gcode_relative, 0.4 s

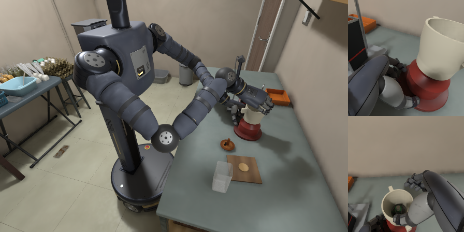R 630 71 1012, 22 56 -80, 96 -26 8, 73, tips 15 4 124, 21 90 126, 4 94 125, -13 95 122, -28 96 106. L 606 130 845, 45 -55 -70, -78 -63 -1, 44, tips 19 -7 125, 17 -88 126, 7 -44 73, -10 -41 64, -21 -40 58. Base. Camera 518 -604 1428, -29 71 -64, 93 37 -2

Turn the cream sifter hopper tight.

T1 G91 G1 X9.6 Y15.0 Z3.7 A-7.5 B-5.2 C13.0 S35.9
T1 M100 (thumb) 0.0 14.9 0.0
T1 M100 (index) 0.0 -15.8 -0.1
T1 M100 (middle) 0.1 -16.2 0.0
T1 M100 (ring) 0.0 -16.3 0.0
T1 M100 (little) -0.4 -16.3 1.7
T2 G91 G1 X0.0 Y0.0 Z0.0 A0.0 B0.0 C0.0 S46.1
